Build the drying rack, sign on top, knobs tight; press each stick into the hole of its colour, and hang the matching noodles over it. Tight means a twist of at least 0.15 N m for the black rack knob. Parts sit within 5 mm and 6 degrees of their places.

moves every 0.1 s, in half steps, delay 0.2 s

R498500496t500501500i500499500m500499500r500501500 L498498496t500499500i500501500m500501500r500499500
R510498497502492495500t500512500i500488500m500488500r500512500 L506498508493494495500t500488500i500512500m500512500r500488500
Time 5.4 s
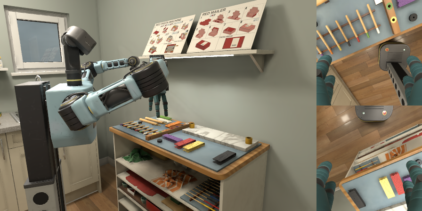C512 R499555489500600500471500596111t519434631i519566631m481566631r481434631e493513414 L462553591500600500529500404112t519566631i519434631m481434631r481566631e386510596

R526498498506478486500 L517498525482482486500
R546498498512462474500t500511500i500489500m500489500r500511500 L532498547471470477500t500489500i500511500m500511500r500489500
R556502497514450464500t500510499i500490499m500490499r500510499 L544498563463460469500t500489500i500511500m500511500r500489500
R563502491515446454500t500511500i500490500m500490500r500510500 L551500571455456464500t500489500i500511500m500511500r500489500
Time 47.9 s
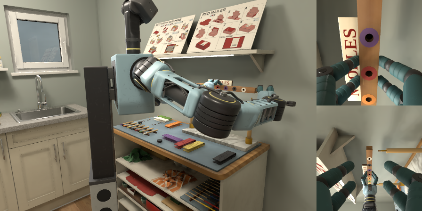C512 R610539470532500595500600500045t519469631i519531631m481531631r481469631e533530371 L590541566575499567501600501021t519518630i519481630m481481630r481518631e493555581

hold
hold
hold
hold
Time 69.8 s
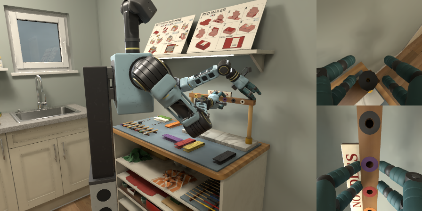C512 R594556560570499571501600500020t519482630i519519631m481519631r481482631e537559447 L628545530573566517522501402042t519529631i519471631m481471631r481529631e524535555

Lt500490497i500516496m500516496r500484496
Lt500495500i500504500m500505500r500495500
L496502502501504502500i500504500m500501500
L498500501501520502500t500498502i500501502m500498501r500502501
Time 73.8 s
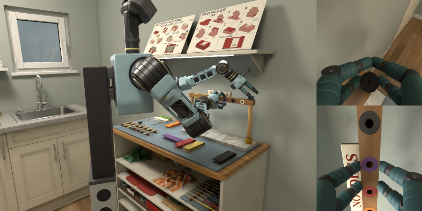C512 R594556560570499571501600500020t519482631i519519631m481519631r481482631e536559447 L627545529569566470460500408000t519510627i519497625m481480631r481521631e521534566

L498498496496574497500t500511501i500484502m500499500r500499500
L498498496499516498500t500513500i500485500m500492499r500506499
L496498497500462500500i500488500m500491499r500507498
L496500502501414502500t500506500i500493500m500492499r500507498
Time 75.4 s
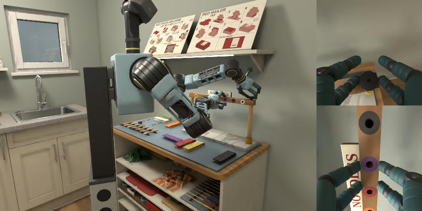C512 R594556560570499571501600500020t519482631i519519631m481519631r481482631e536559447 L627544531568564536547500412019t519518630i519483630m481479631r481521630e527531549

L498500501500588500500t500483491i500526482m500541474r500460475e466526588
L498502501498614501500t500492496i500513492m500534481r500467482
L496502502498626501500t500498500i500505498m500526489r500475489
L498502501498630501500t500504502i500496502m500517494r500484494
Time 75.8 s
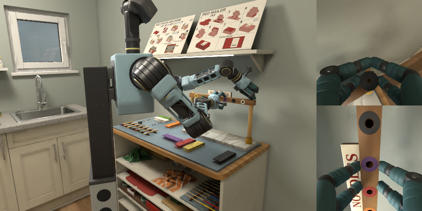C512 R594556560570499571501600500020t519482631i519519631m481519631r481482631e536559447 L628545529576565503504500400000t519508625i519498624m481480630r481519630e522534562

L500500500497626499500t500510504i500487505m500507498r500493498
L504498498496608497500t500512504i500484505m500503499r500498499
L503498496496586496500t500507502i500490503m500506498r500494498
L498498496498534496500t500504501i500494502m500505499r500495499
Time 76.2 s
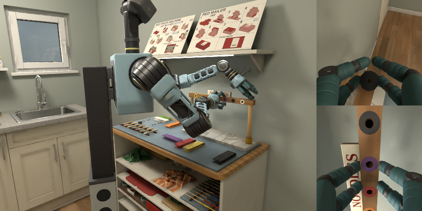C512 R594556560570499571501600500020t519482631i519519631m481519631r481482631e536559447 L627545529557566451436500424011t519516629i519488628m481480630r481521631e523529565

Rm500455468r500546462 L496500497499478498500t500506501i500492502m500498500r500501500
L496500500501426502500t500510501i500487502m500492500r500506500
L496502500501390502500t500510501i500488502m500491501r500507501
L496500497499370498500r500507501
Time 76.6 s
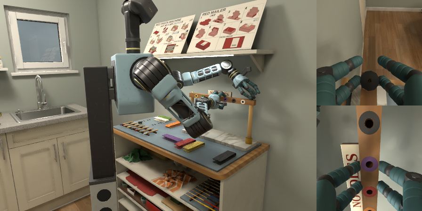C512 R594556560570499571501600500020t519482631i519519631m481519631r481482631e537559447 L627545529558566452436500423029t519524631i519479630m481478631r481524631e522530565

L499498494500360496500t500502500r500504500
L501494497499364494500r500501500e536488420
L501492497500378496500
L498492501503406496500
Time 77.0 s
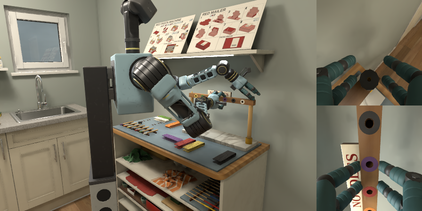C512 R594556560570499571501600500020t519482631i519519631m481519631r481482631e536559447 L628546530575566507509500400042t519529631i519471631m481471631r481529631e523534561

L496496500502444499500
L496498502502476499500
L496498502
hold
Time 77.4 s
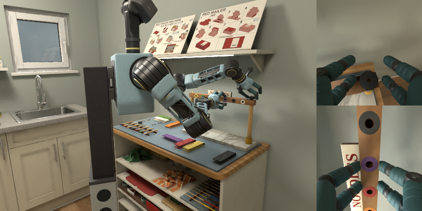C512 R594556560570499571501600501020t519482631i519519631m481519631r481482631e536559447 L627545531567565537549499413042t519529631i519471631m481471631r481529631e528529549

L498500501
Lt500497500i500504500m500504500r500496500
Lt500491500i500509500m500509500r500491500
L499500503502502499500t500493498i500512497m500512497r500488497
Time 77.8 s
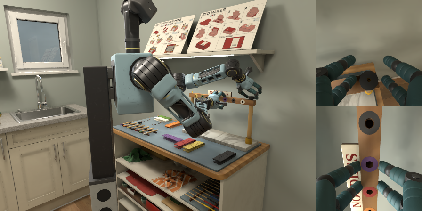C512 R594556560570499571501600501020t519482631i519519631m481519631r481482631e536559447 L627544531567565538549500413042t519529631i519471631m481471631r481528631e528529549

Lt500498500i500503500m500503500r500498500
L498500501500504500500t500496500i500505500m500502500r500499500
L497498499500516500500t500498501m500499500r500501500
L497498499500532500500t500496500
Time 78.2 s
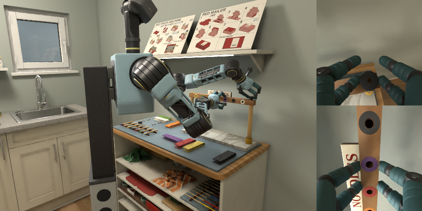C512 R594556560570499571501600500020t519482631i519519631m481519631r481482631e536559447 L627545531567564537548500413028t519523630i519479631m481478631r481523631e528530549

L498500501500560500500i500505499m500506499r500494499
L501502502500590500500t500486495i500522490m500525491r500476491e466522588
L498502501499614503500t500476488i500535478m500539479r500461479
L498502501498628501500t500477488i500533478m500540476r500460477
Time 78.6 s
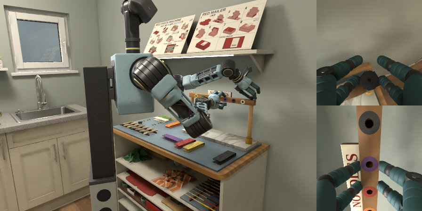C512 R594556560570499571501600501020t519482631i519519631m481519631r481482631e536559447 L628545530575565515519501402014t519517630i519486630m481479631r481522631e524533559

L498500501498628501500t500490495i500516490m500535481r500465482
L501498502496624497500t500497498i500506497m500526488r500474488
L502498499496606497500t500503501i500497501m500517494r500483494
L499498498496582497500t500508503i500491504m500510497r500490497
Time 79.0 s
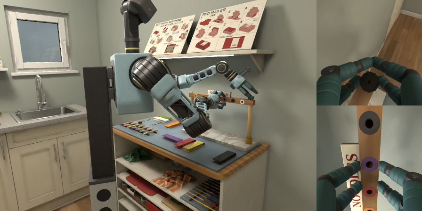C512 R593556560570499571501600500020t519482631i519519631m481519631r481482631e536559447 L627545529564566460447500415000t519509626i519498624m481480630r481521630e521531567

L496498497499530498500t500509503i500488504m500507498r500492498
L496498497499476498500t500513503i500482505m500499499r500499499
L496500500500426500500t500514502i500479504m500493500r500506500
L496500500500392500500t500512501i500482503m500492500r500507500
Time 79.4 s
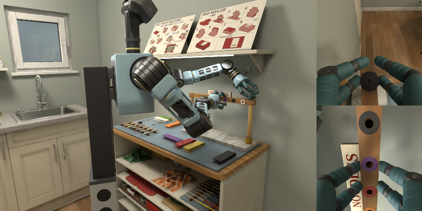C512 R594556560570499571501600501020t519482631i519519631m481519631r481482631e536559447 L627545528552565444427500432015t519518629i519488628m481479631r481522631e524526564

L496500497500370500500t500507501m500492501r500507501
L500496496498360496500i500495501m500496501r500504501
L502494495500364496500t500498500i500503500m500503500r500496500e540486418
L501492497502378495500t500491498i500514497m500515497r500486497
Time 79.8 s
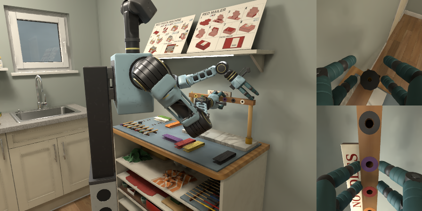C512 R594556560570499571501600500020t519482631i519519631m481519631r481482631e536559447 L627546530574566491488500401043t519530631i519471631m481471631r481529631e521533566

L498494501503406496500t500491500i500509500m500509500r500490500
L496496502501446497500t500495499i500507498m500508498r500492498
Lt500487496i500520493m500522492r500478492
L496498502t500477489i500535480m500538478r500462478
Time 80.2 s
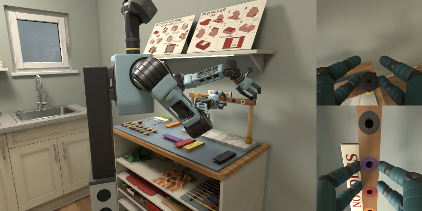C512 R594556560570499571501600501020t519482631i519519631m481519631r481482631e537559447 L628545531568564535546500411025t519522630i519480630m481478631r481521631e527529551

L496498502501506502500t500473485i500538474m500544470r500457470
L497498499501522502500t500484492i500523484m500541473r500459473
L497498499500548500500t500492496i500511493m500536479r500465479
L497498499500580500500t500498500i500503499m500528486r500472486e468520585
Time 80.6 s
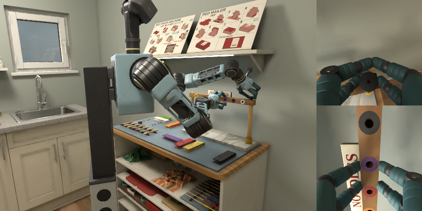C512 R594556560570499571501600501020t519482631i519519631m481519631r481482631e537559447 L628545531569564534544500410000t519509625i519499622m481480630r481519630e527529552

L496500502500606500500t500504502i500494503m500519492r500481492
L496500502501624502500t500510504i500486506m500510497r500490497
Rt500530485r500546461 L498500501498628501500t500516505i500478507m500500499r500501500
L500498500497626499500t500506502i500491503m500510497r500490497
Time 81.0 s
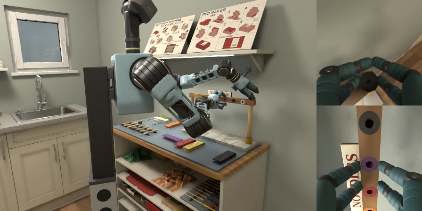C512 R594556560570499571501600500020t519482631i519519631m481519631r481482631e536559447 L627545529575565493490501401002t519513627i519495624m481480630r481520630e521532566

L502498499496614497500t500491496i500511494m500524489r500476489
L501496497496594497500t500476488i500531481m500537478r500461477
L498496496496554497500t500480490i500528483m500535480r500463479
L496496497499496498500t500499499i500504498m500520491r500478490
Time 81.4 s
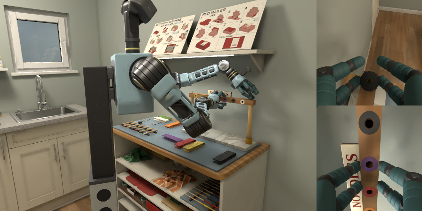C512 R594556560570499571501600501020t519482631i519519631m481519631r481482631e536559447 L627545529553565446429500430000t519511626i519495623m481481629r481520630e524526565

L496496500500446500500t500515506i500480508m500499500r500499499
L494498501503404501500t500522507i500471510m500490502r500509501
L493500499500378500500t500518505m500489502r500510501
L496498496499362498500m500489502r500510501
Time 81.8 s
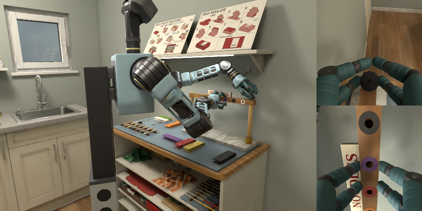C512 R594556560570499571501600501020t519482631i519519631m481519631r481482631e536559447 L628545529562566458443500418018t519520629i519486627m481478630r481522630e521530568

L502496495497360495500i500493501m500495500r500504500
L503494496499372494500i500498500m500499500e548476403
L502494499502392495500r500499500
L498494501504430498500t500499500m500501500r500499500
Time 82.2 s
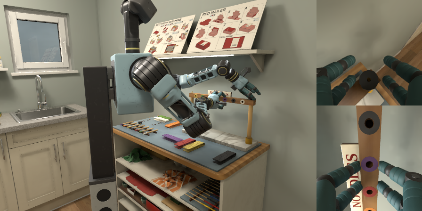C512 R594556560570499571501600501020t519482631i519519631m481519631r481482631e536559447 L628545530574565515520500402043t519530631i519470631m481470631r481530631e524531560

L495498503502464499500m500501500
L495500503
hold
hold
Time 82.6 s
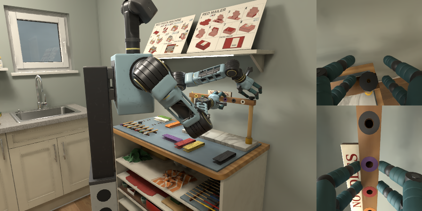C512 R594556560570499571501600501020t519482631i519519631m481519631r481482631e536559447 L627544531567564537549500413043t519529631i519470631m481470631r481530631e528527551

hold
Lt500493500i500507500m500507500r500493500
L498500501499502503500t500489500i500512500m500512500r500488500
Lt500492500i500509500m500508500r500492500
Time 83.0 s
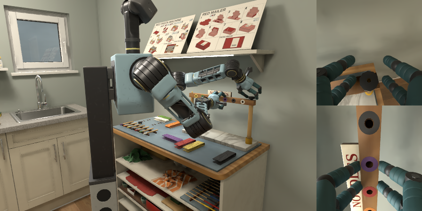C512 R594556560570499571501600501020t519482631i519519631m481519631r481482631e536559447 L627545531567564538549500413041t519528631i519471631m481471631r481529631e528527551

L498500501501504502500t500492497i500513496m500514496r500486496
L498500501500516500500t500483493i500527488m500529487r500471487
L500500500500536500500t500475487i500537478m500541476r500460476
L498500501500568500500t500481491i500528483m500538478r500462478
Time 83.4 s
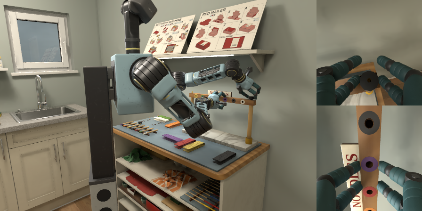C512 R594556560570499571501600501020t519482631i519519631m481519631r481482631e536559447 L627545531568565535546501411012t519515628i519487628m481479631r481521631e528527552

L498500501500596500500t500492496i500512493m500533482r500467482e461522593
L496502500498618501500t500499500i500502499m500524489r500475489
L496502500498628501500t500505502i500493502m500515494r500485494
L498500501498628501500t500512504i500484506m500505499r500495499
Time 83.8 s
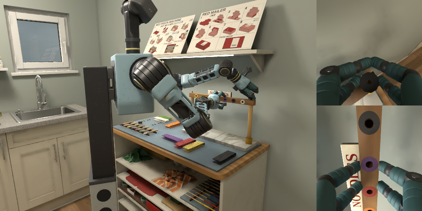C512 R594556560570499571501600501020t519482631i519519631m481519631r481482631e536559447 L628545530575566499498501400000t519508626i519497624m481480630r481520630e522531566

L501500502499622498500t500512504i500483506m500502500r500498500
L502498499496602497500t500504501i500494502m500510497r500489497
L500498496496574497500t500495498i500506497m500516494r500483494
L498498496496518497500t500497499i500504498m500510496r500488496
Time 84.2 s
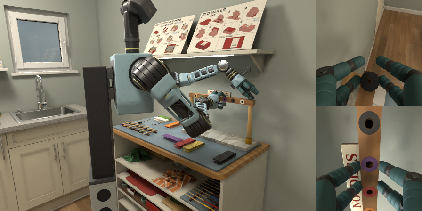C512 R594556560570499571501600501020t519482631i519519631m481519631r481482631e536559447 L627545529555566449432500427020t519519630i519483629m481479631r481523631e523527566

L495498498499462498500t500507501i500493502m500499499r500498499
L494500501502416499500t500514503i500483504m500492501r500506500
L494500501500388500500m500491501r500507500
L496500497499370498500m500491501r500507500
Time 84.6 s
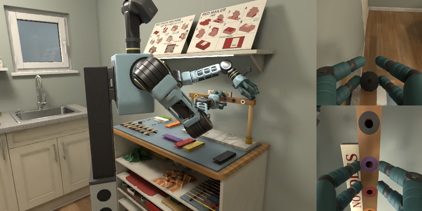C512 R594556560570499571501600501020t519482631i519519631m481519631r481482631e536559447 L627545529560566454439501421024t519522630i519482629m481477630r481524631e522528568

L500496496498360496500t500500501i500498501m500498500r500501500e526494449
L503494496500366496500t500499500m500501500
L502492499500382496500i500501500m500501500r500499500
L497494499501416497500t500494500i500505500m500511500r500489500
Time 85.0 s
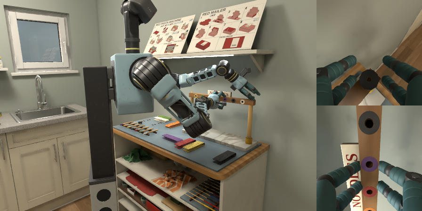C512 R594556560570499571501600501020t519482631i519519631m481519631r481482631e536559447 L628545530575566510513500401038t519527631i519473631m481471631r481528631e523529563

L496496500502454499500i500505500
Li500505500m500505500r500495500
Lt500494500i500505500m500502500
Rr500546460 L498500501500510500500i500505500m500500499r500501500
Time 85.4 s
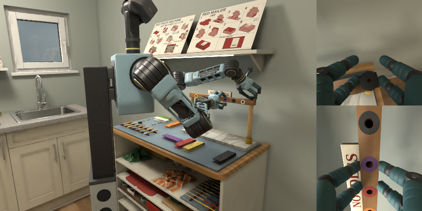C512 R594556560570499571501600501020t519482631i519519631m481519631r481482631e536559447 L627545531567565537548500412028t519522631i519477631m481478632r481521631e528526552

L499500498500526500500t500496499i500505499m500508498r500492498
L499500498500554500500t500491496i500514495m500518494r500482494e478516564
L498500501500584500500t500486493i500521490m500526489r500474489
L496502502501610502500t500490495i500516493m500523491r500478491
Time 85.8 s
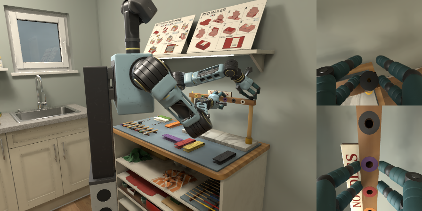C512 R594556560570499571501600501020t519482631i519519631m481519631r481482631e536559447 L628545530571565527535500406016t519516630i519484630m481479631r481520631e526528556

L496502502498626501500t500497498i500506497m500520492r500480492
L498500501498630501500t500510505i500487506m500503500r500497500
L501498502497626499500
L502498499496610497500m500504500r500496500
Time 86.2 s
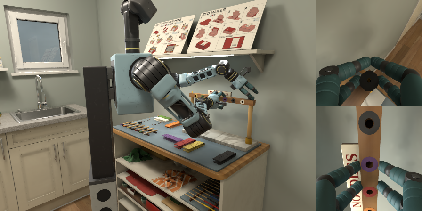C512 R594556560570499571501600500020t519482631i519519631m481519631r481482631e536559447 L627545529571567476467501406000t519510627i519494626m481480631r481520631e520530570

L503498496496588496500t500505501i500493502m500504500r500496500
L499498494496540497500t500512500i500486501m500493500r500506500
L496498497499484498500m500491499r500507499
L496500500502432499500m500490499r500508499
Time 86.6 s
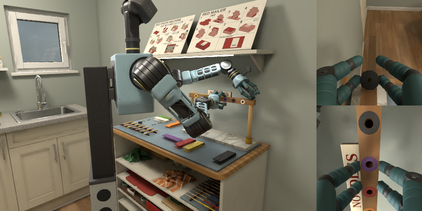C512 R594556560570499571501600501020t519482631i519519631m481519631r481482631e536559447 L627545528549565442423500436023t519520631i519481631m481479632r481523632e525523564

L494500501500398500500m500495499r500505499e468532549
L495500498500376500500r500502500
L498498496499364498500
L503494496500362496500
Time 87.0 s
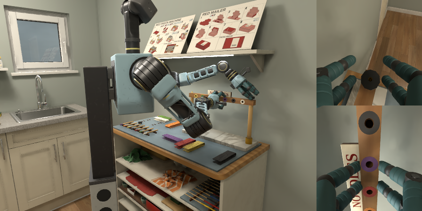C512 R594556560570499571501600500020t519482631i519519631m481519631r481482631e536559447 L627546530570567474465501406041t519529631i519471631m481470631r481530631e520529571

L503492496499376494500
L499494498500400496500e544472394
L496496500501438497500
hold
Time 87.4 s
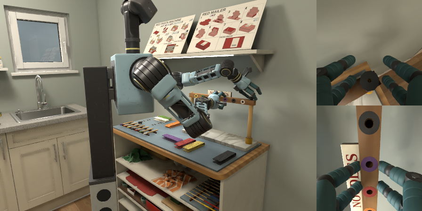C512 R594556560570499571501600501020t519482631i519519631m481519631r481482631e536559447 L628545531571565528537500407042t519529631i519471631m481470631r481529631e527527557

hold
hold
hold
Lt500499500i500502500m500501500r500498500
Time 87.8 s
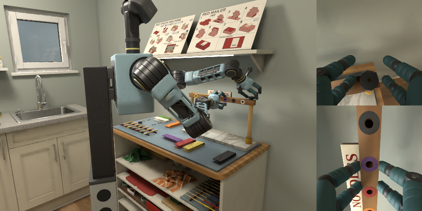C512 R594556560570499571501600501020t519482631i519519631m481519631r481482631e536559447 L627545531567564537549500413042t519529631i519471631m481470631r481529631e528525552

L500500500t500489500i500512500m500511500r500488500
hold
L500500500t500495500i500506500m500510500r500494500
L500500500500502500500t500496500i500504499m500501500
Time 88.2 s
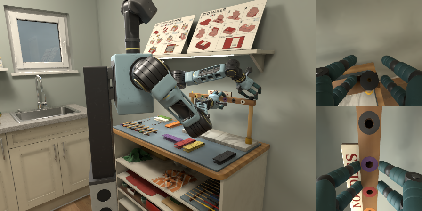C512 R594556560570499571501600501020t519482631i519519631m481519631r481482631e536559447 L627545531567565537549500413027t519521631i519478631m481477631r481522632e528525552

L500500500500516500500t500496499i500507498m500507498r500490497
L500500500500536500500t500489496i500517494m500517494r500480493
L498502501500568500500t500485493i500524489m500526489r500472487e470522579
L498502501500596500500t500489495i500518491m500524490r500475489
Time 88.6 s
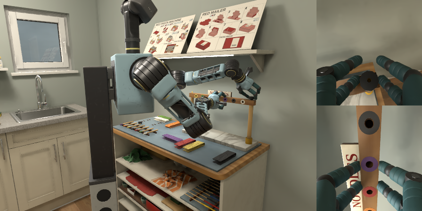C512 R594556560570499571501600501020t519482631i519519631m481519631r481482631e536559447 L628545531570565531541500409013t519515630i519486630m481478631r481521631e527526555

L496502502498618501500t500507503i500489504m500504500r500498500
L498502501498628501500m500505500r500498500
L498500501498628501500m500506500r500497500
L503498501498622496500m500508500r500495500
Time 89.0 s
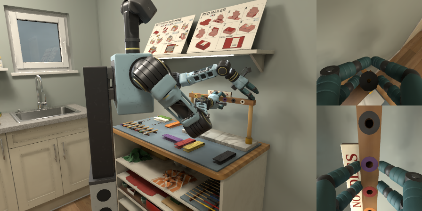C512 R594556560570499571501600500020t519482631i519519631m481519631r481482631e536559447 L627545529573566484479500402008t519514629i519490629m481478631r481521632e521529570

L502496499496602496500r500493499
L500496496496574496500t500508500i500492500m500501499r500499498
L497498495499518498500t500512500i500488500m500494499r500504498
L496498497502466499500m500493498r500506497
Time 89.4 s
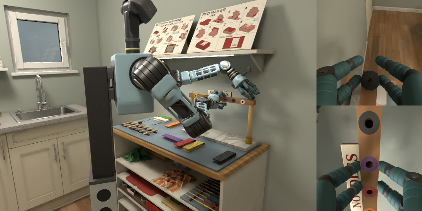C512 R594556560570499571501600501020t519482631i519519631m481519631r481482631e536559447 L628545529550565443425500434020t519518631i519482631m481479632r481523633e524524565

L494500501503420501500m500492498r500506498
L494502501500390500500m500495499r500504499e472538534
L496502497499372498500m500497500r500502501
L500496496498362496500
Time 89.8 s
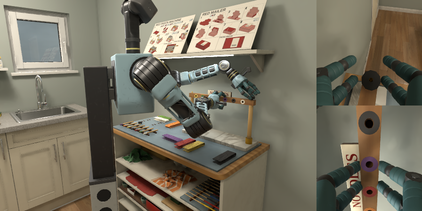C512 R594556560570499571501600500020t519482631i519519631m481519631r481482631e536559447 L627546530566567465453501412041t519529631i519472631m481472630r481529630e520528571

L503494496499366494500t500498500i500504500m500503500r500497501
L501492497500380496500t500490498i500516497m500515497r500485497
L499494498501410497500t500490500i500510500m500510500r500490500
L496496500502448499500t500494499i500509498m500509498r500491498
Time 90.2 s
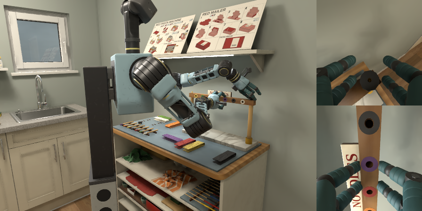C512 R594556560570499571501600501020t519482631i519519631m481519631r481482631e536559447 L628545531573565521528500404035t519526630i519475631m481474630r481526631e525529559

Lt500486495i500521491m500523491r500477491
L495498503502496499500t500476488i500535478m500539477r500462477
L496498502500510500500t500474486i500536474m500543472r500457471
L498498501500526500500t500486492i500521485m500540474r500460474e491504536
